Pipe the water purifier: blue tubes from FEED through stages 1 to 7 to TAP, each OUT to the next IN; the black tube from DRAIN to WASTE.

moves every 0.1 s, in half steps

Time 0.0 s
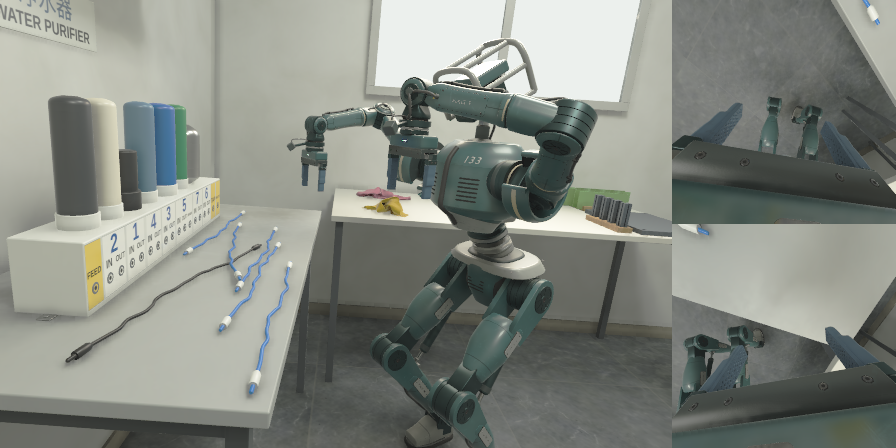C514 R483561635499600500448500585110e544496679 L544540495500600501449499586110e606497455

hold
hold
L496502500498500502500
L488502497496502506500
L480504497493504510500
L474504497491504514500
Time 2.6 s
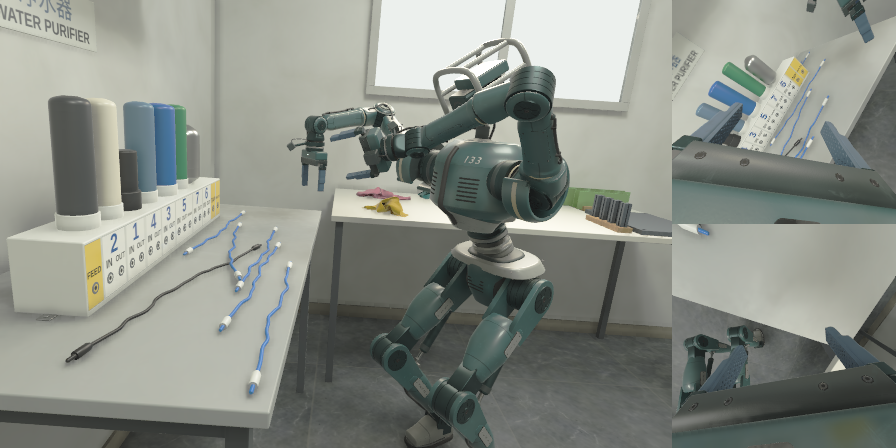C514 R483561635499600500448500585110e544495679 L506529554417529548543588521110e595482473

L582556607437590516500e491490520
L584560579437586516500
L579564549439580515500
L575564522441574511500
L564558498443568509500
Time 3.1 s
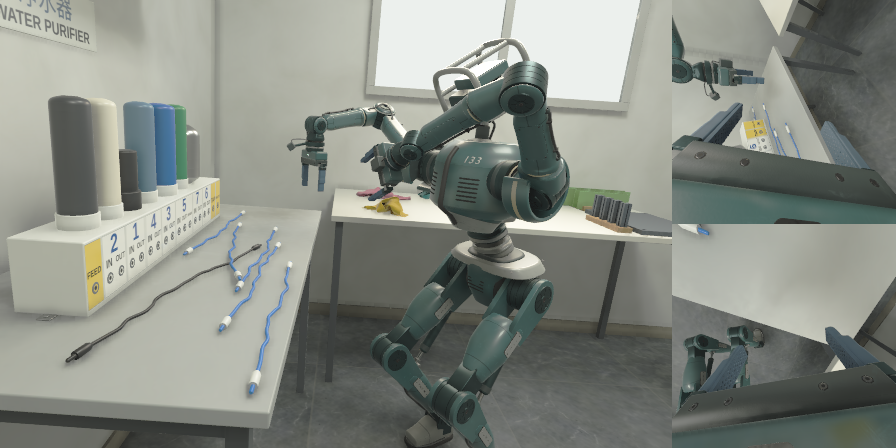C514 R483561635499600500448500585110e544495679 L527545568460557572519582445110e593480477

L553552479446562507500e498496508
L542544462448558503500
L533536450452552499500
L527526441454548499500
L524520433456544498500e498498502
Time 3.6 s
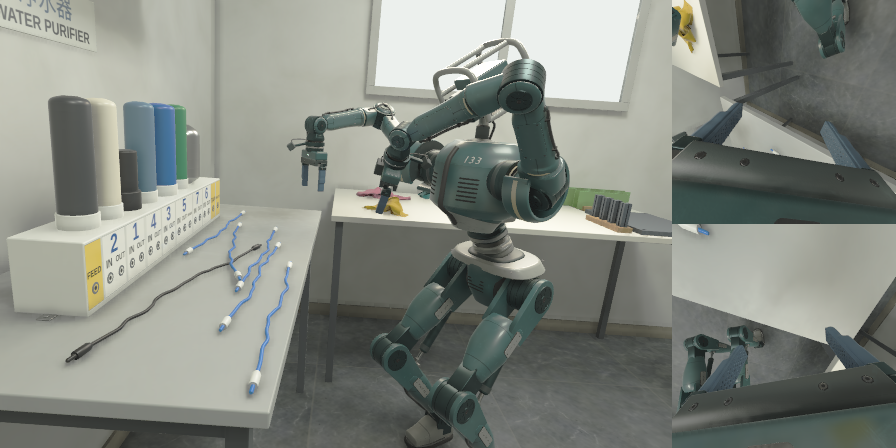C514 R483561635499600500448500585110e544496679 L537555556490585552481549415110e593479479

L520514429458540496500e498502500
L516510425460536494500e498500502
L514504425460532494500e500498504
L512498425462528492500e498498504
L510492428467524490500e498498504
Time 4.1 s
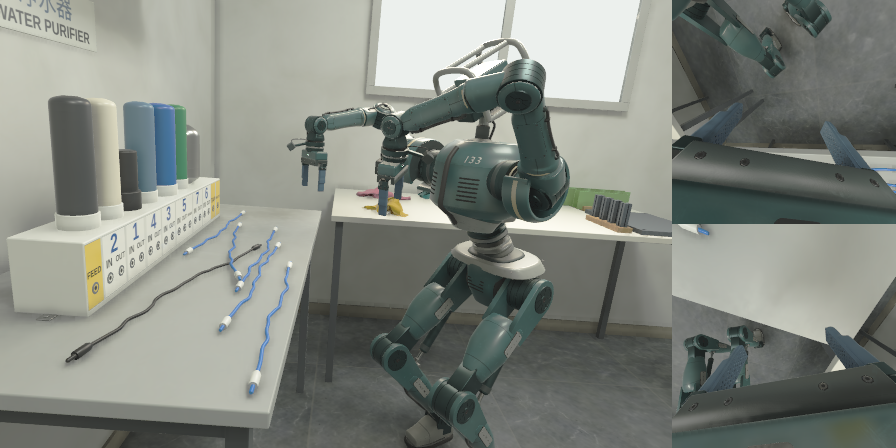C514 R483561635499600500448500585110e544495679 L541556536507598520456521412110e593479479

L510490432468522490500e498498506
L509488438470520490500e498498506
L507484444474516491500e498498504
L505484450476514491500e498498504
L504486456480510491500e498500504
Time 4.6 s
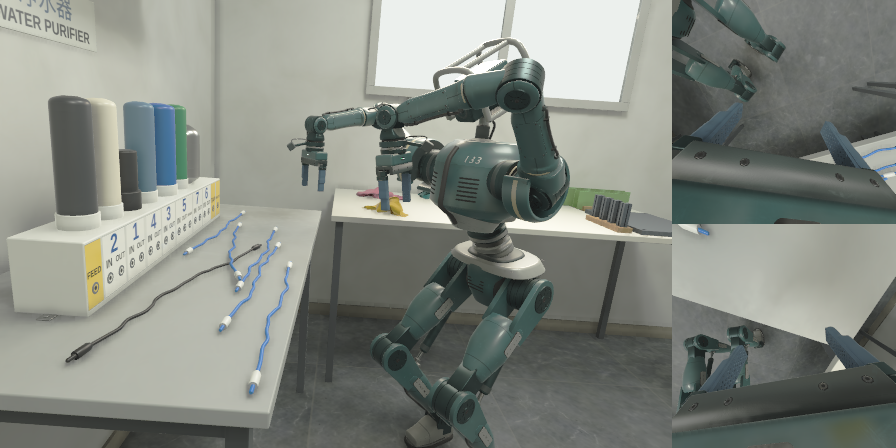C514 R483561635499600500448500585110e544495679 L543552521517598494444505418110e592478480

L506486464484508493500e500500502
L504488472486506495500e500500502
L503490480490506495500
L503494488494504496500
L500498494
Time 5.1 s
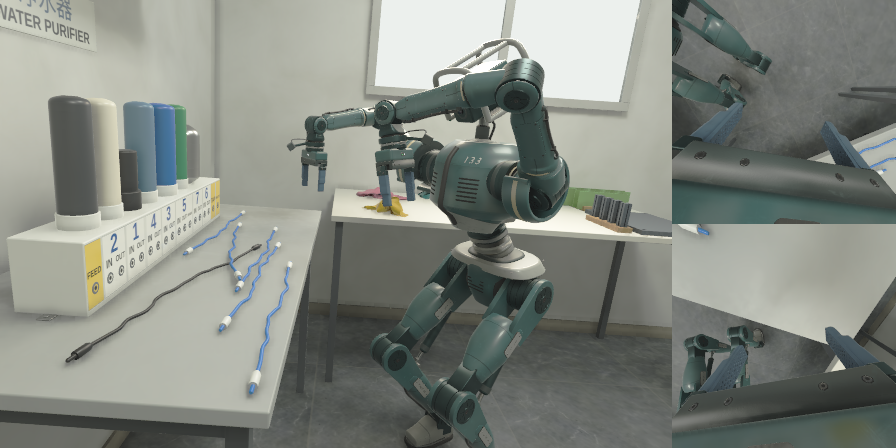C514 R483561635499600500448500585110e544496679 L544549515521597485440500420110e592478481

L500500498
hold
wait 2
R496498498500498502500
R490496495498494508500
R484494493497490512500
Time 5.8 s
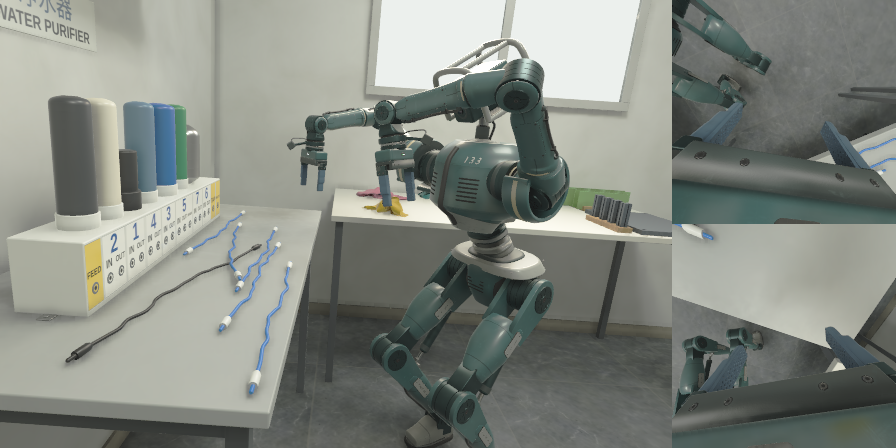C514 R482560634495600499446499584110e544496679 L544549515521597485440500420110e592478481

R478490491495486518500
R471486486495480524500
R465480480494476528500
R459472476494472534500
R456464471494470540500e509526517
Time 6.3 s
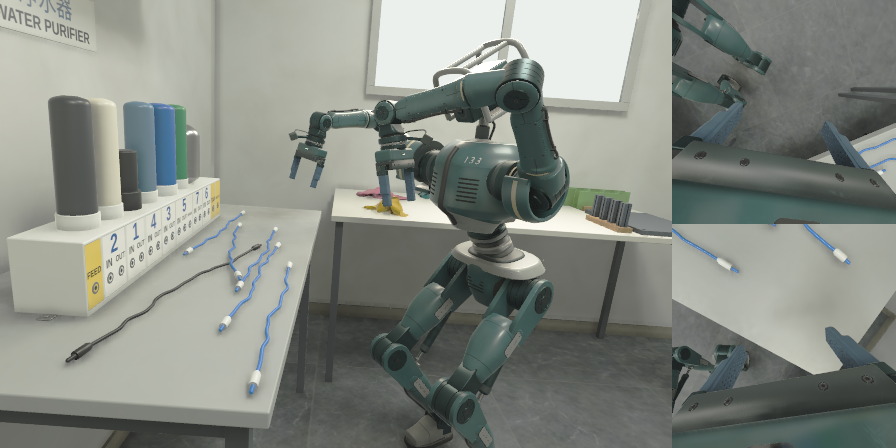C514 R473555630472596491431487571110e546499682 L544549515521597485440500420110e592478481

R454452465495466546500e509530519
R452440459497462550500e507532518
R453426453499458556500e507532516
R455414445500454564500e507534516
R461404440502452572500e505540516
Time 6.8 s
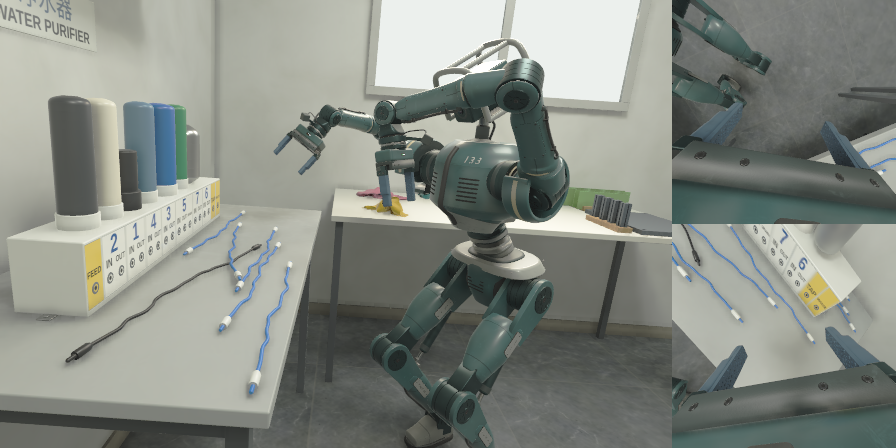C514 R461536618435570472426448543110e548507686 L544549515521597485440500420110e592478481

R468404434506454574500e495544514
R474416432508458573500e485546509
R478434431506464566500e478544505
R482452431499468558500e470544498
R486464423489470551500e462548494
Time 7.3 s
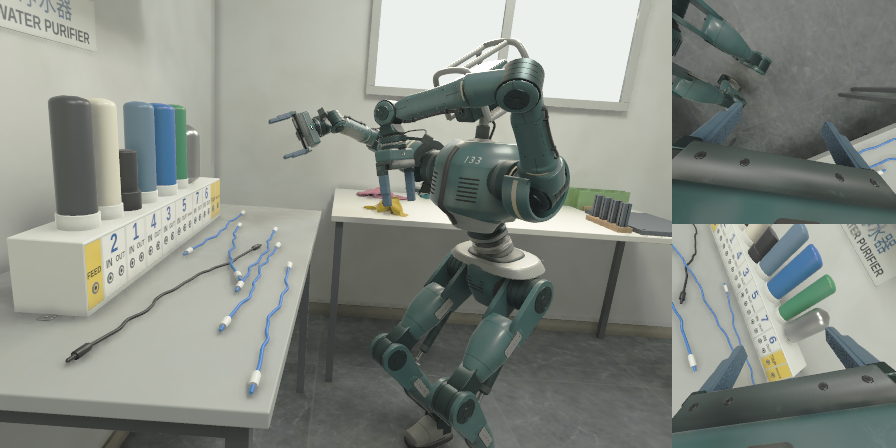C514 R455517600419525448460411520110e543519688 L544549515521597485440500420110e592478481

R493472417482468543500e459546490
R503480410476462535500
R515486403476456531500
R536496396480450527500
R558502389488444531500
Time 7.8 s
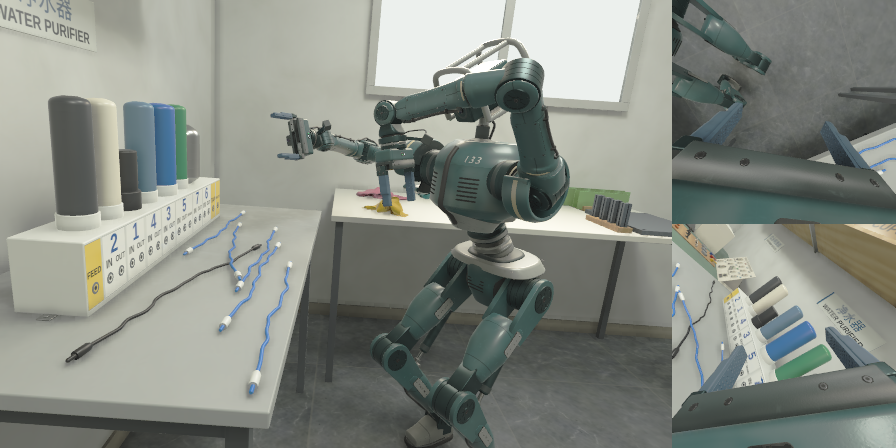C514 R459514574443491419479406526110e531530683 L544549515521597485440500420110e592478481

R580504390500438542500
R598506401513438559500
R609510416522438577500e456504463 Le500500502
R612524432527440592500e456494461
R605542452529442596500e462484464 Le500500500
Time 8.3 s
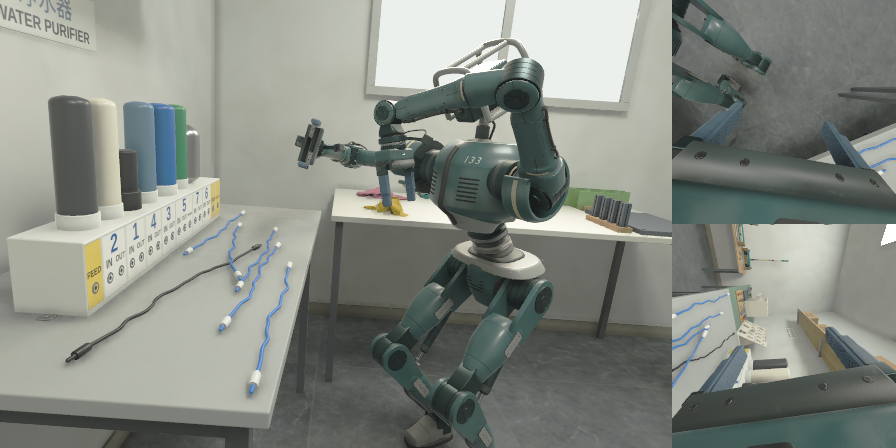C514 R485517551503490401533406510110e518534673 L544549515521597485440500420110e592478481

R594566469533440594500e466478462
R579582486537440590500e468470462 Le498500500
R558598505543442587500e470464460
R533602526546444581500e478458467
R507598546550446575500e482458469
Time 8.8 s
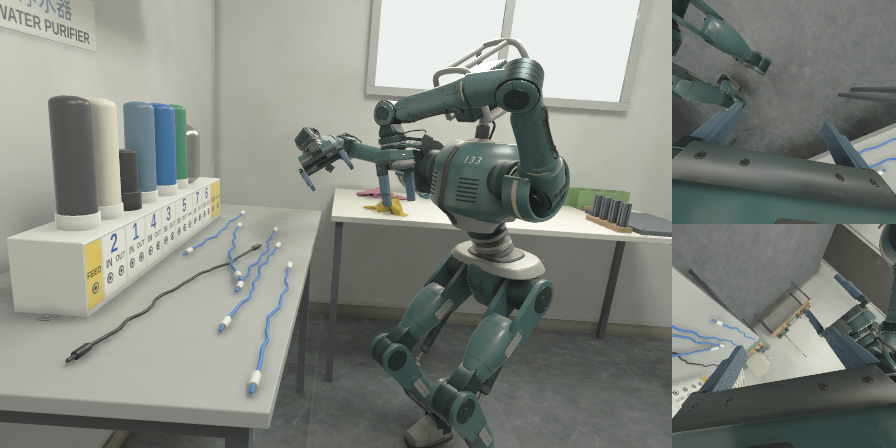C514 R501541551540546421587453516110e510526663 L544549515521597485440500420110e592478481

R484588563552452569500e486452467
R464574574555456563500e491452473
R449558585557460557500e494450472
R441538593559466549500e499450478
R436516597558472545500e503452480
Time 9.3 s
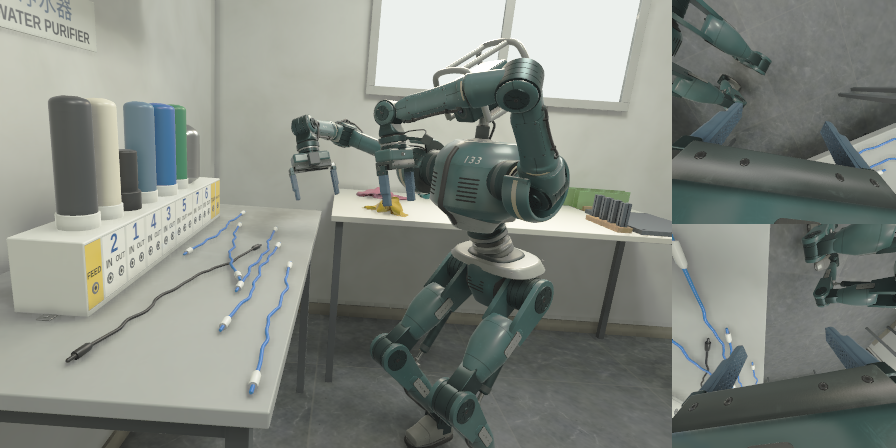C514 R489557573523593471593488536110e508514657 L544549515521597485440500420110e592478481

R437498593552478539500e507458486
R441486585548480535500e509460488
R450478573540482530500e509464490
R459474560533484526500e510470495
R465474550527484522500e510476497
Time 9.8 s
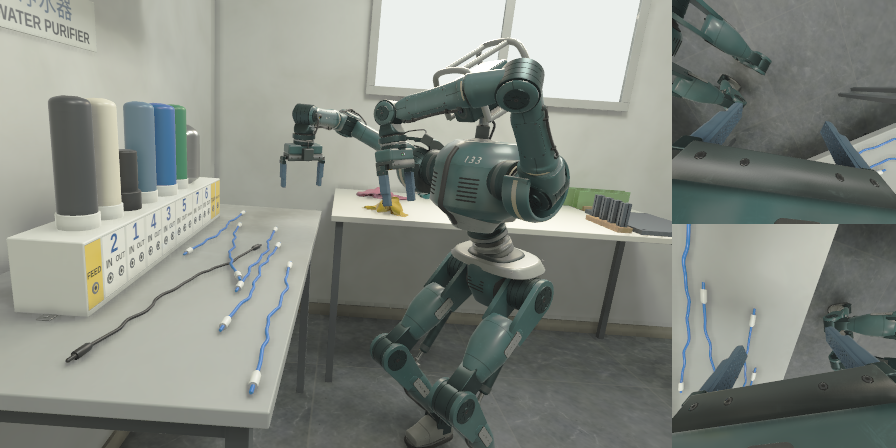C514 R476552593497600509587498549110e510504654 L544549515521597485440500420110e592478481

R472476540523486517500e510480499
R478480531517488513500e508484500
R487484521513490511500e506488500
R491490514508494506500e504492500
R496494506504498502500
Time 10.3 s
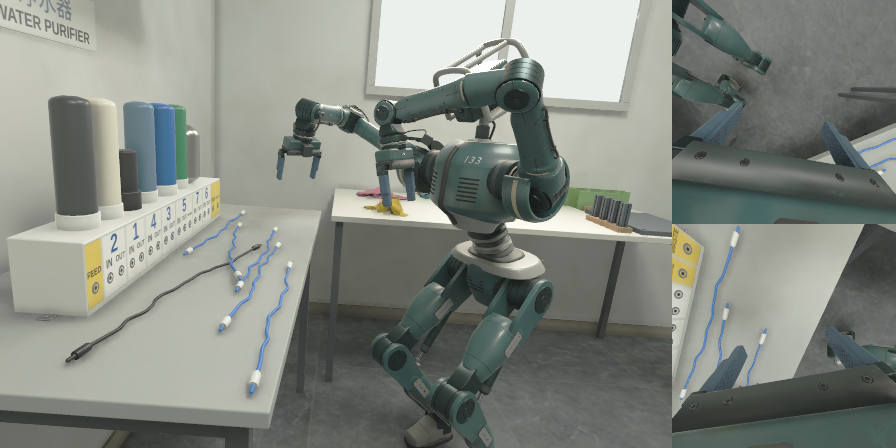C514 R472548599486597521583500556110e513500655 L544549515521597485440500420110e592478481

hold
R500500500
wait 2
B501501499
B506504495
B513508489
B521513483
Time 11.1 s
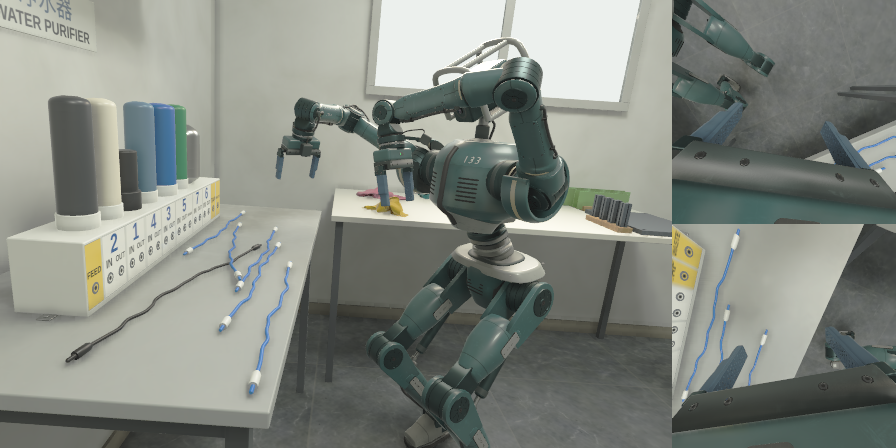C514 R471548599486597521584500555110e512500653 L542549513521597484439500421110e589478478

B528518476
B536522470
B542525465
B548529461
B552531457
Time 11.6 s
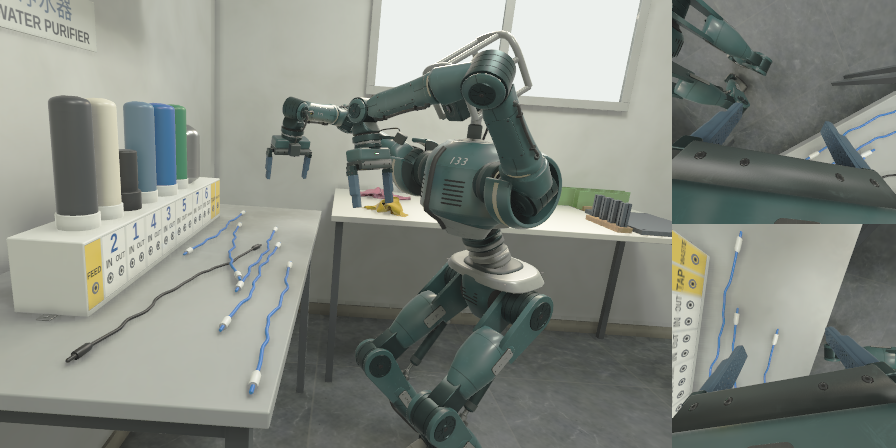C514 R463548595489597523589500545110e511500644 L524549501519597482430500429110e567478461

B555533454
B559534451
B560535450
B561535450
B560535451
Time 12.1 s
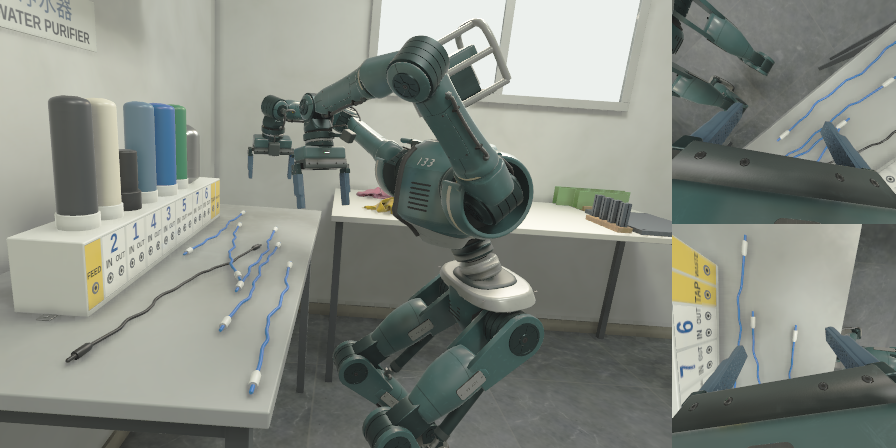C514 R451548590493597524596500528110e507500630 L494549487515597479418500442110e530478440

B557534453
B553532456
B549529459
B545527462
L500500500 B539524467
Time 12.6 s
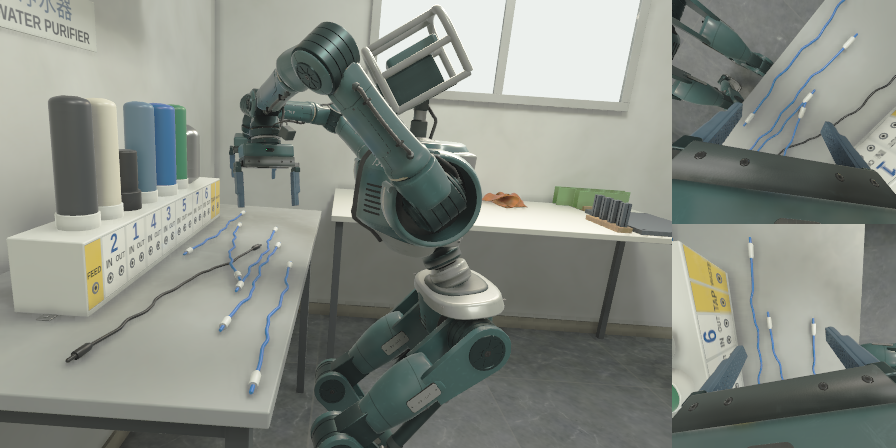C514 R439548588497597525599500512110e500500618 L465549479512597477410501456110e493478427

B532520473
B524515479
B517511485
B510506492
hold
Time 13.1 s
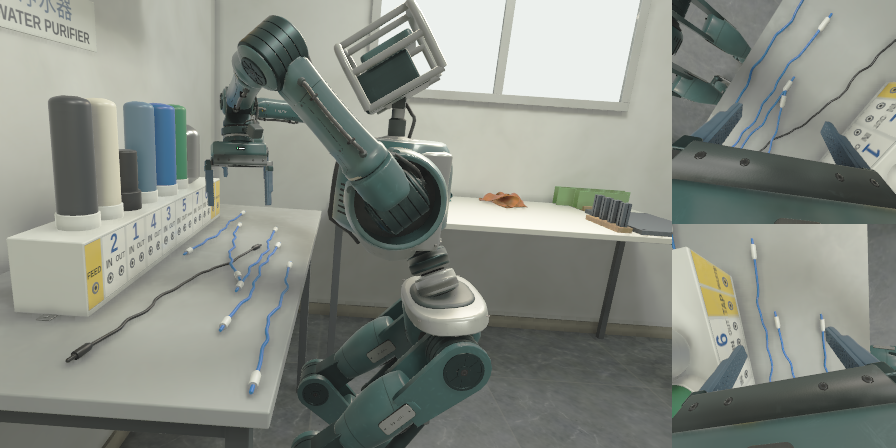C514 R434548587499597526600500505110e497500614 L452549477510597476407501462110e476478424

hold
hold
hold
hold
hold
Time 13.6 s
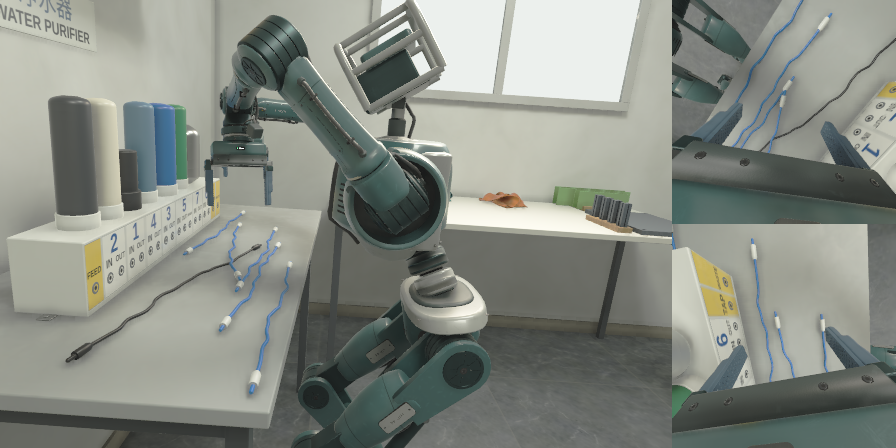C514 R434548588499597526600500505110e497500614 L453549478510597476407500462110e476478424

R498516502500500500491 L500514502500500500491
R494536504500500500460 L498532504500500500460
R488564505500500500462 L498556506500502500460
R484582507500502500460e483538509 L498574508500502500460
R484594507498502500460e479552511 L498584508500500500460
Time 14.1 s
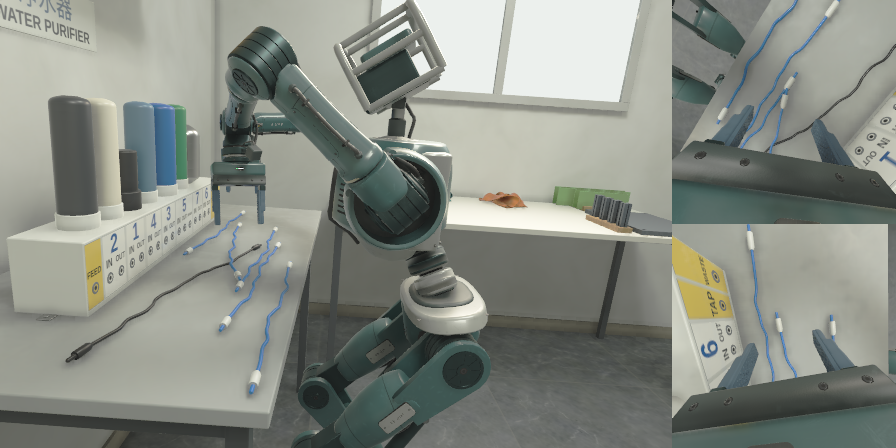C514 R431562589499597526600499504072e495505615 L452562479510597476407500463077e472482426

R484590507498502502460e483552511 L498580508500500500460
R488572505500500502460 L498564506500502500460
R492548504500500500463 L498542504502502500460
R496522502 L500520502502500500468
hold
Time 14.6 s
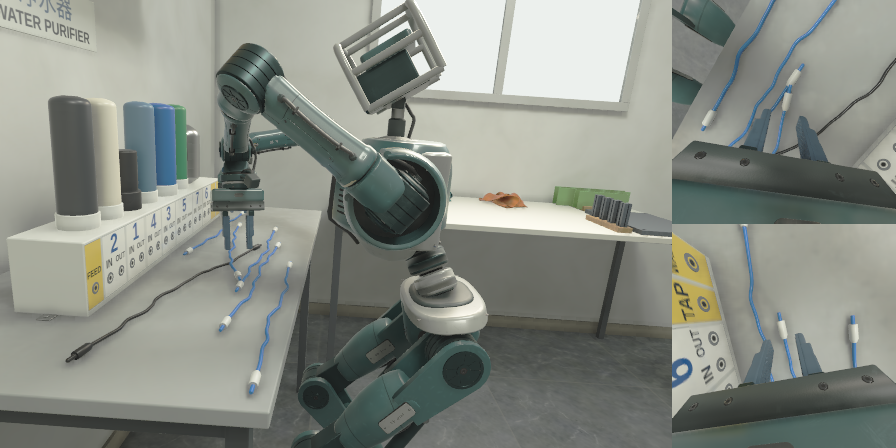C514 R428576590499597525600500504027e491513616 L452574480510597476407501464032e467487429

L500500500
R500500500
R500502500 L500502498
R500512504 L500514494
R498526506e498524506 L501528490
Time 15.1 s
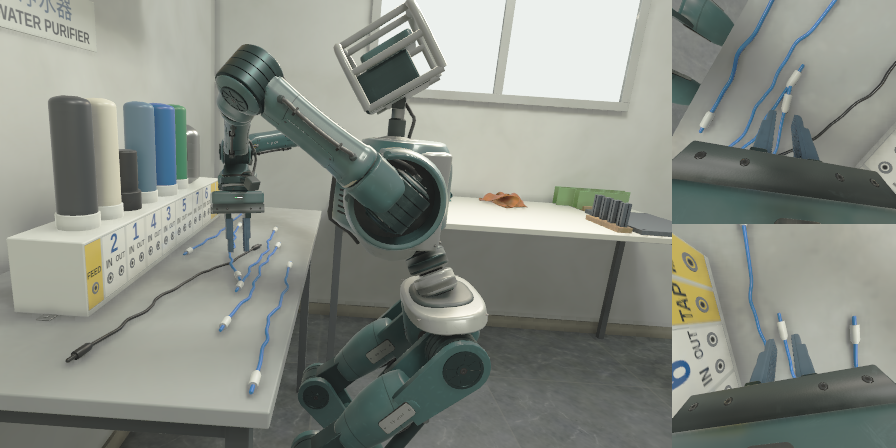C514 R428578591499597525600500504022e491513616 L452576479510597476407500464022e467488429

R498538508 L501542486
R497544512 L501548482
R497540510 L501544484
R500534508 L501534490e494508506
R500526506 L502526494e496506508
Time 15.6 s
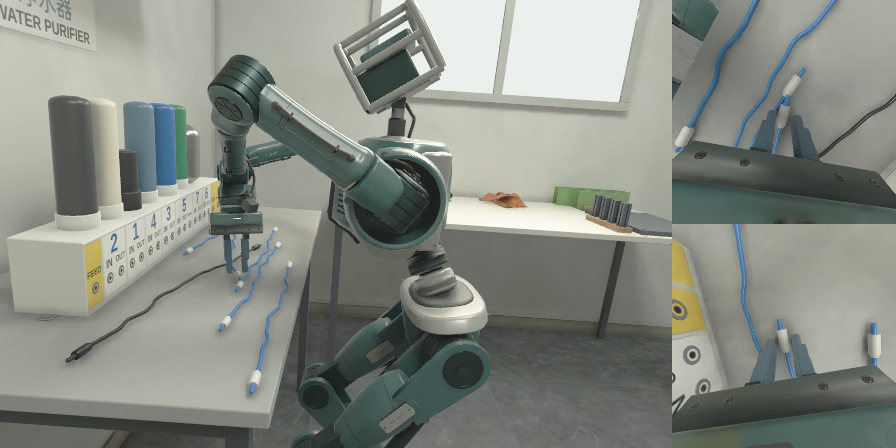C514 R428588593500597525600500503022e490519617 L452587475510597476407500464022e464492428

R500518504 L502518496
R500510502 L502510498
L500504500
R500502500
R500502500500500500478 L498500500500500500478
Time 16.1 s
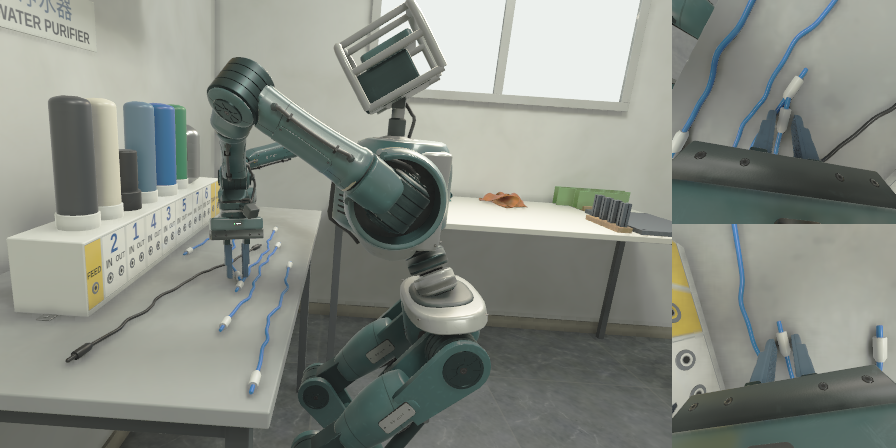C514 R428589593499597525600500503021e490519617 L452589475510597476407500464022e464493429

hold
hold
hold
hold
hold
R500494500 L500492500500502500500
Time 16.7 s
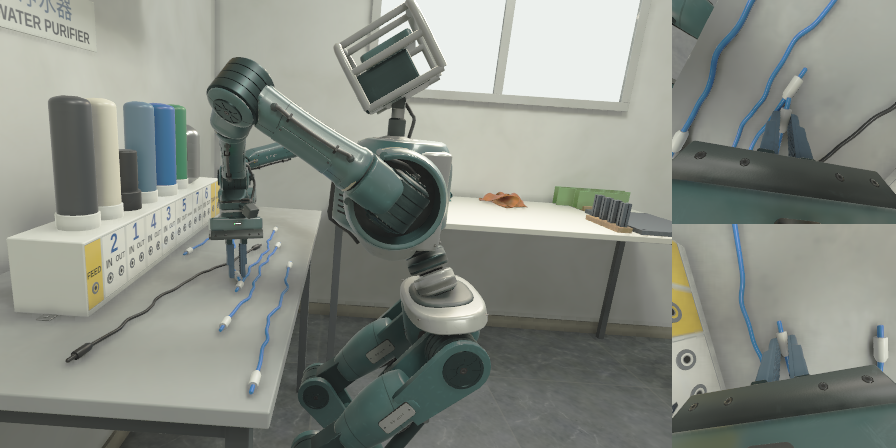C514 R428589593499597525600500503012e490519617 L452589475510597476407500464012e464493429

R500482496500498500500 L500482498500504502500
R499460484500492500500 L496464494500510502500
R498442470500486500500 L491448489498518502500
R495430454500478502500 L485436483500526500500
R493422440500474502500 L481428479500534502500
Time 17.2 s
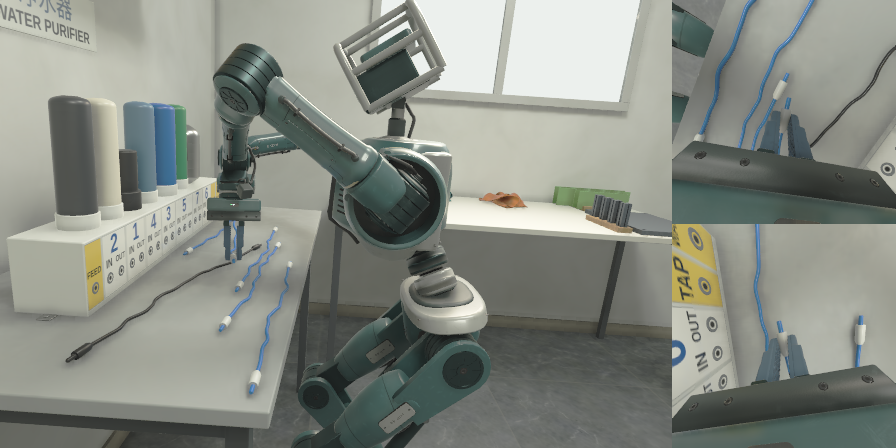C514 R427576586495597525599501516012e490516616 L450576472505597475402500479012e467488424

R494422428500470500500e481458475 L477430473500540502500
R492430421498468500500 L476438471500542502500
R491442413498466502500 L474448468500542502500e524486461
R491454405498466502500 L472458466500544504500e522490461
R490470401500466502500 L470472464500546504500e518500459
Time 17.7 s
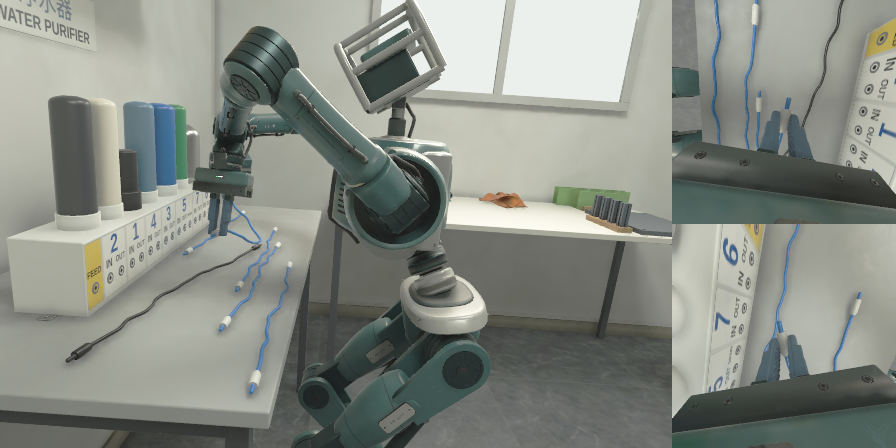C514 R425560563487597522590502545012e483506608 L443562464493597476402498518012e474484413

R490482395498464502500 L468484464500546502500
R490492391498464500500 L468492462500546502500
R490496391498464500500 L468496462500546502500
R490498391498466502500e458484436 L466500462500546502500
R490500391498464502500e462486434 L466500462500546502500
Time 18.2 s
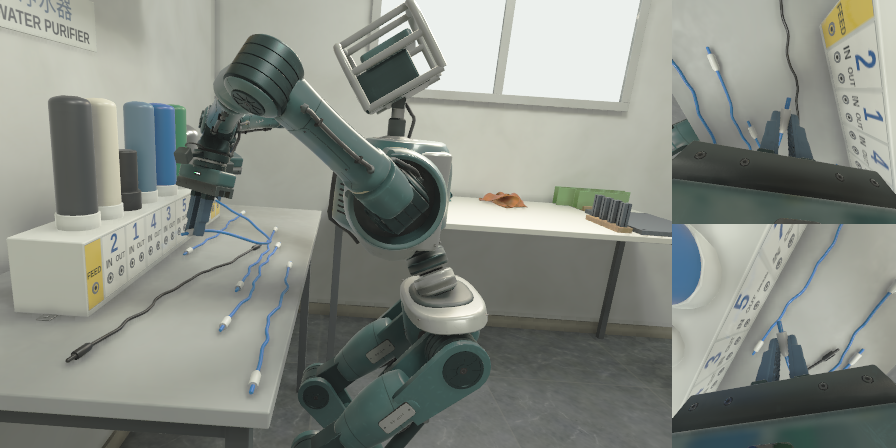C514 R422558534479597515570504571012e471501593 L434561454483597481418497557012e477488401

R490500393498466502500e464490432 L468500462502544502500
R490500391498466502500 L466498460502544502500
R490498389498464502500 L466500460500546502500
R490502391498464502500 L466500462500546502500
R490506393496464502500 L468504462500546502500e518524463
